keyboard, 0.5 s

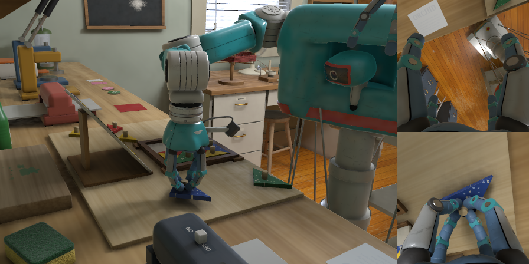R -18 324 668, 0 100 0, -60 0 -80, 9, tips 0 -10 122, 11 0 122, 0 12 122, -11 0 122. L 318 52 620, 0 100 0, -81 0 58, 126, tips 0 73 123, 73 0 123, 0 -73 123, -73 0 123. Base. Camera 368, 1 31 95, 100 -3 0

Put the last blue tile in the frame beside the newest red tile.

R> a21 r32 w75 q12 x9 thumb 0 1 -1 index -2 0 -2 middle 0 -3 -2 ring 3 0 -2
